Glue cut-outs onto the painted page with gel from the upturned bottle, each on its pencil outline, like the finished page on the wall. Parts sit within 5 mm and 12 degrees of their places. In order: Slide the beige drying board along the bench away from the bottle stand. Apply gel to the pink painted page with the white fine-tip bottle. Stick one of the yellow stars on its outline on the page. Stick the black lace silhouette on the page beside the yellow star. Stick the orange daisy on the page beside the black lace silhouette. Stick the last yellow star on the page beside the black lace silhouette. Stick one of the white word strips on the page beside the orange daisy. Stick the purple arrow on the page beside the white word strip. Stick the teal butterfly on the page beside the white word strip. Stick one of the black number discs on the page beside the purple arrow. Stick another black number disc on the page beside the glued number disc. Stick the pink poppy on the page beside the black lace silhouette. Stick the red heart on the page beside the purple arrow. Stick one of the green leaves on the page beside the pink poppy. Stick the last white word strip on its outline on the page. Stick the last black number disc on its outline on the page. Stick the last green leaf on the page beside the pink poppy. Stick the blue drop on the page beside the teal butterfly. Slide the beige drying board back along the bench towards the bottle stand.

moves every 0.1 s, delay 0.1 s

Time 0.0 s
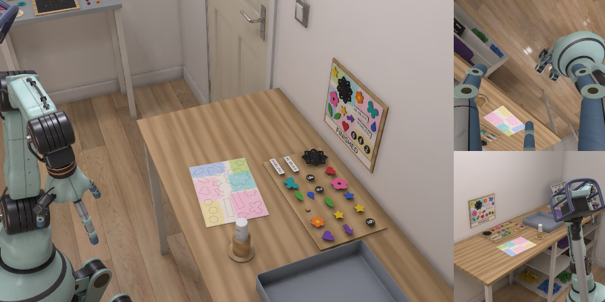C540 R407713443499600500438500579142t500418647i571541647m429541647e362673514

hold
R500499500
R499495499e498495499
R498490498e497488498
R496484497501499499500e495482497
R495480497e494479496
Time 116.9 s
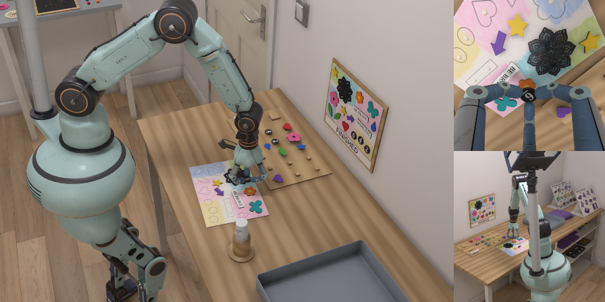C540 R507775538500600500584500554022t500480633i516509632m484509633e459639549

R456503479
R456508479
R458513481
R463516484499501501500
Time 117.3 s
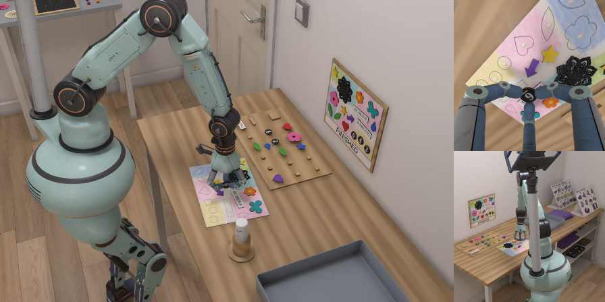C540 R488777530501600501585499553022t500480633i516509632m484509633e455635543

R474518489
R486518493
R494512497
hold
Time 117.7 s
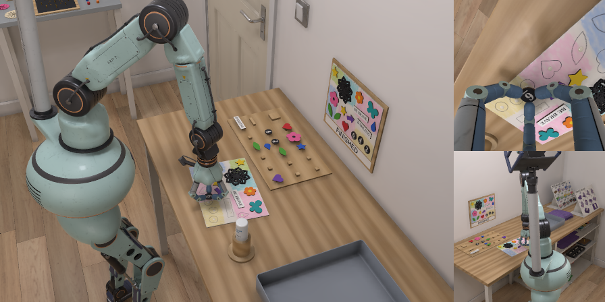C540 R478784526500600500585500552022t500480633i516509632m484509633e457639539

hold
hold
R501504500500498500500
R501508501500496500500
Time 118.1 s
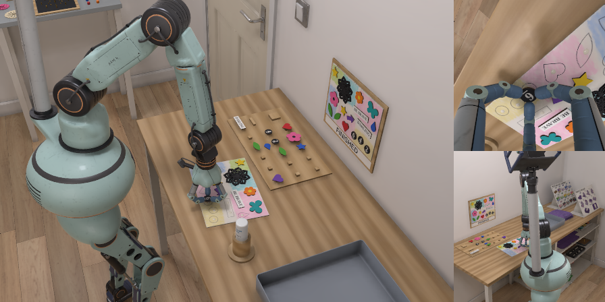C540 R478784526500600500585500553022t500480633i516509632m484509633e457639539

R500509501
R500506500
Rt500501500i499500500m501500500
R500501500t500499500i501501500m499501500
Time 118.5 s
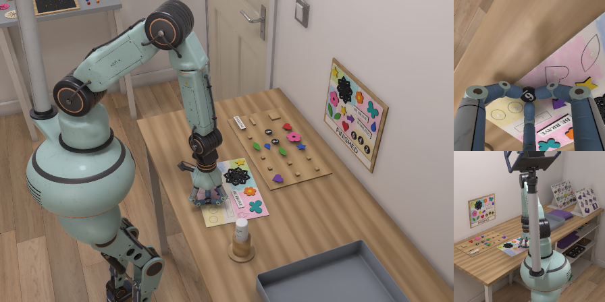C540 R479787526500600500583500555022t500480633i516509632m484509633e459641538

Rt500496500i503502500m497502500
hold
Rt500498500i503502500m497502500
Ri502501500m498501500
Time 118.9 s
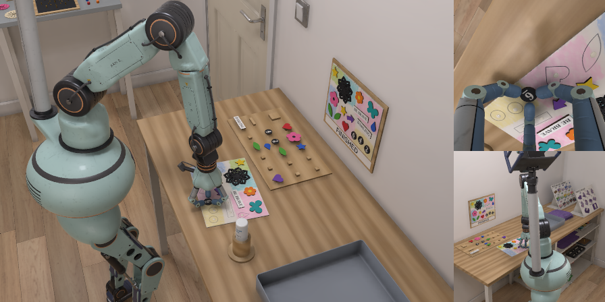C540 R479788526500600500583500555028t500476633i518511633m482511633e459641538

Rt500501500
hold
hold
R500494500
R501488502500499500500t500498500i502501500m498501500
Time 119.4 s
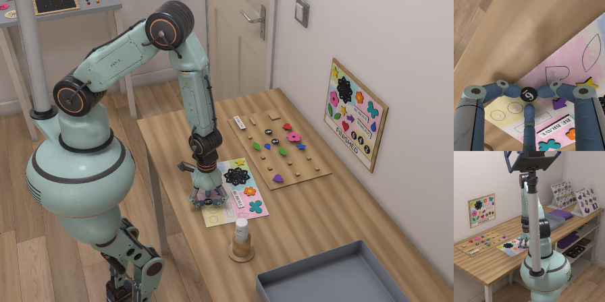C540 R479787526500600500583500555030t500477633i519511633m480512633e459641539

R507483512500497500500
R515481525500495500500i502501500
R523484536500490500500
R527489543500486500500
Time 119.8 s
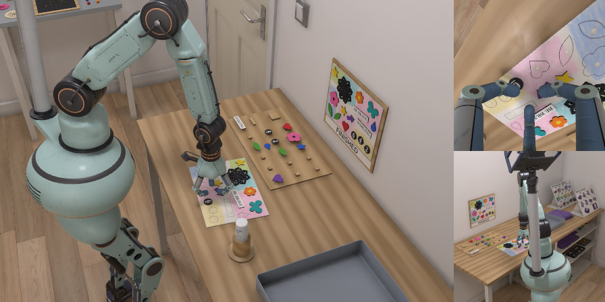C540 R484779535500600500578500562034t500475633i521512633m479513633e456636547

R528493546500483500500
R527495546501482500500
R527496545501482500500
R527496543501482500500
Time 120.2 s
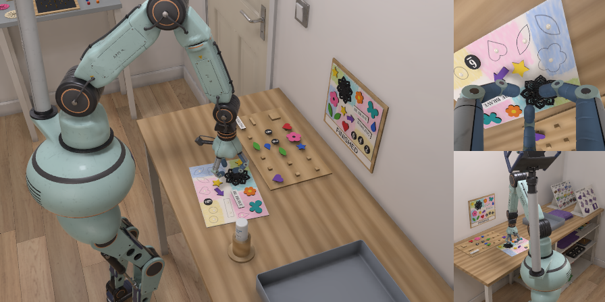C540 R497777555500600499559501580034t500475633i522513633m478513633e457637559

R526497542501481500500
R524498541501481499500
R525498542501481499500
R526498542500482500500
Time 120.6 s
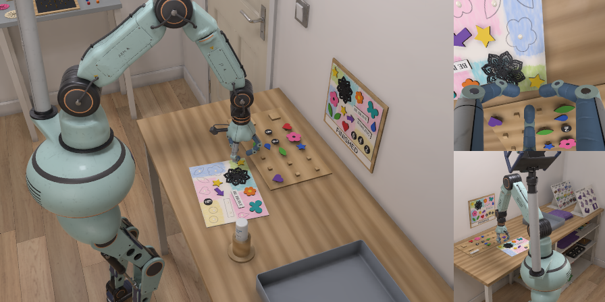C540 R508776573500600500534500594034t500475633i522513633m478513633e460641569

R526499544500482500500
R527500545501481500500
R527501545501482500500
R528503546501484499500
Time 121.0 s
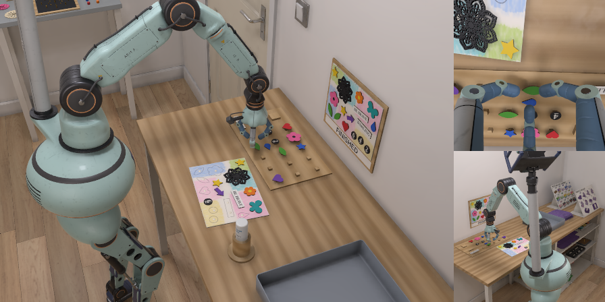C540 R520775592499600500507500600034t500475633i522513633m478513633e463649578

R527505545501487499500
R525508541500490499500
R518512530500494500500
R511514519
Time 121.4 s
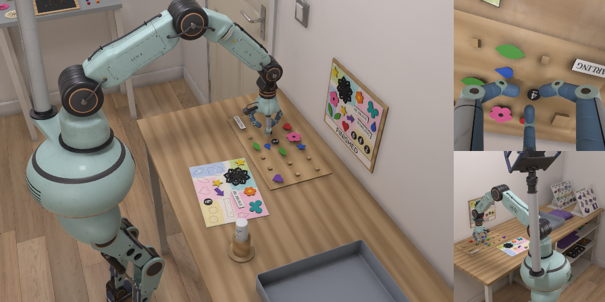C540 R531779609499600499492501600034t500475633i522513633m478513633e468662586

R506509509501500499500
hold
hold
hold
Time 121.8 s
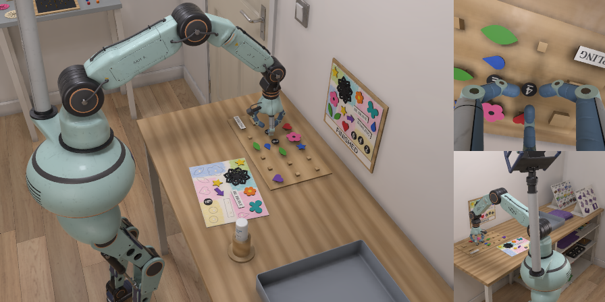C540 R532781611500600500492500600034t500475633i522513633m478513633e469665588

R500505500500501500500
R500509500500503500500
R500510499
R500508499
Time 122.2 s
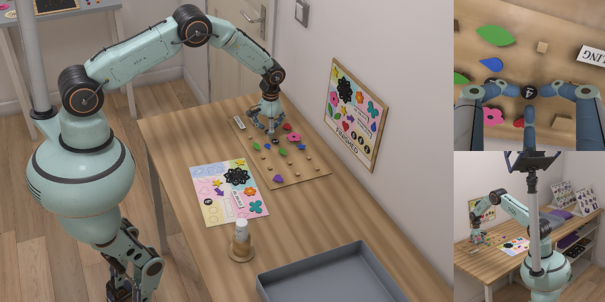C540 R533784611500600500494500600034t500475633i522513633m478513633e469667588

R500505500
R500503500
hold
hold
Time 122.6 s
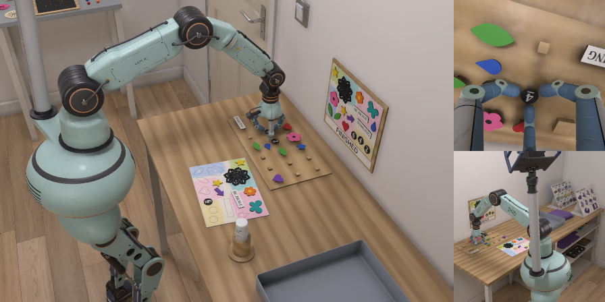C540 R533786611500600500494500600034t500475633i522513633m478513633e470668588

Rt500506500i495497500m505497500
Ri491495500m509494500
Ri494496500m505497500
Rt500503500i495497500m505497500
Rt500500499i498499498m503499498
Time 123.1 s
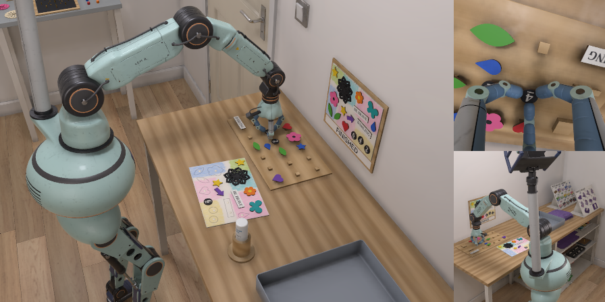C540 R533785611500600500494500600023t500480633i516510633m483509634e470668588

Rt500502497i496497496m505497496
hold
Rt500503498i496498497m503498497
Ri496498498m503498498
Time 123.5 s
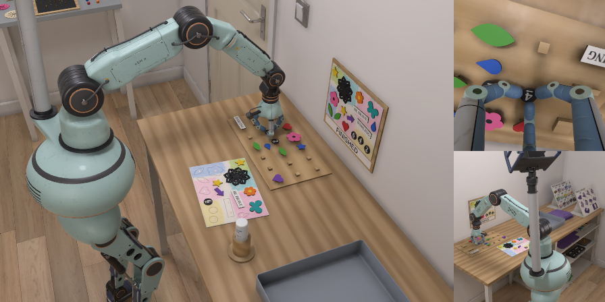C540 R533785611500600500494500600022t500479632i516509632m485509632e470668588

hold
hold
R500495500t500502499i497498498m502499499
R499490498t500501500i498498499
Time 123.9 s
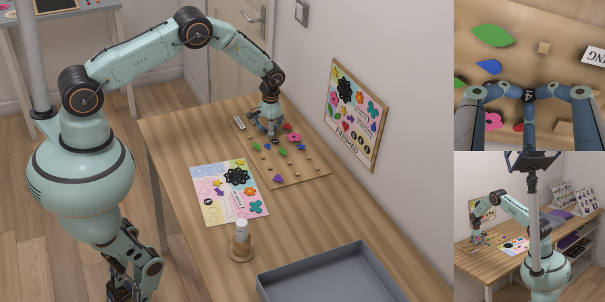C540 R532785611500600500494500600022t500479632i516509632m484509632e469667588

R494484488m501499500
R487482475500501500500i499498499
R481485462
R477491454500501500500m501499499
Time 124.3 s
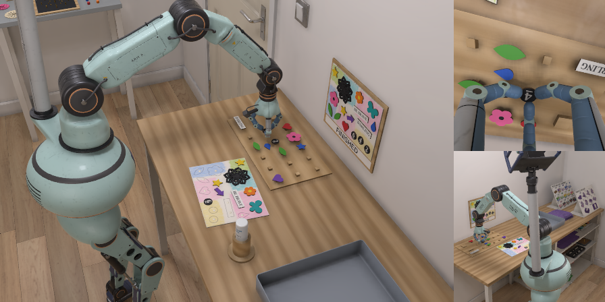C540 R527778601500600500495500600022t500479632i516509632m484509633e466656582

R476495451500502501500i500499500m500499499
R475497451
R475498451499502500500
R475499451499502500500t500502499i499499500m501499500
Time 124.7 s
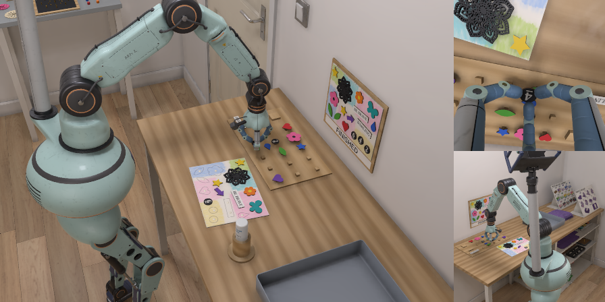C540 R517777582500600501497499600022t500479632i516508632m484508632e464648575

R475500451499502501500
R475500451
R475501451500502500500i498499499
R475502451500502500500
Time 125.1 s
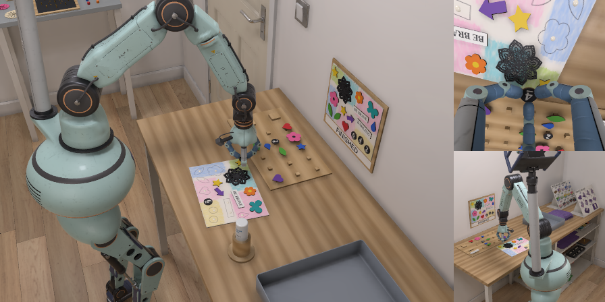C540 R505777559500600501500499600022t500480632i516508633m484508633e460640561

R475502451499502501500
R475502451499502501500
R475504451499502500500
R475505451
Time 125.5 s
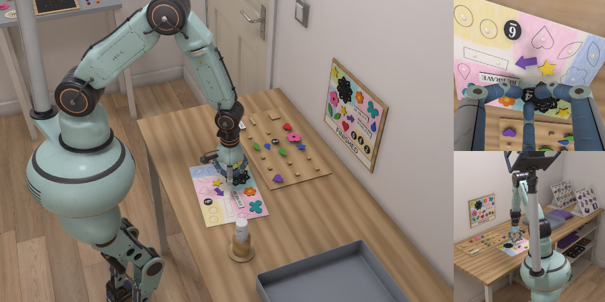C540 R493778537500600501503499600022t500480632i516508633m484508633e457637548

R476507454499501500500
R478510457
R484513468
R490514480
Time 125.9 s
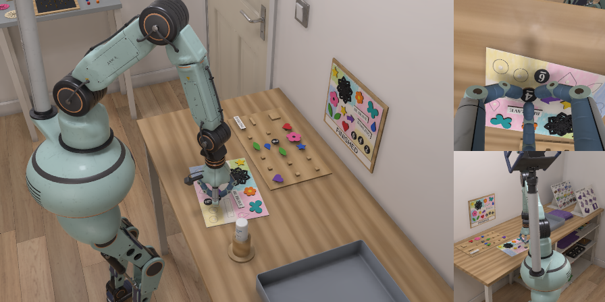C540 R484782520500600500504499600022t500480632i516508633m484508633e456639536

R495509491
R498503497
hold
hold
